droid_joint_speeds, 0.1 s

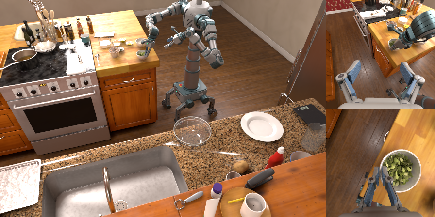R joints 78 3 -79 84 -126 90 55, 539 100 981, 38 5 -92, 37 -93 10, 6. L joints 15 58 17 138 -101 77 9, 428 281 1155, 69 -48 -54, -57 -82 0, 96. Torso joints 391. Base. Camera 1148 1951 2153, -28 -67 -68, -92 39 -1

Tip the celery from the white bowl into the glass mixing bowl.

[0.00, 0.00, 0.00, 0.01, 0.00, 0.00, 0.00, 1.00, 0.00, 0.00, 0.00, 0.00, 0.00, 0.00, 0.00, 0.00, 0.000, 0.000, 0.000, 0.00]
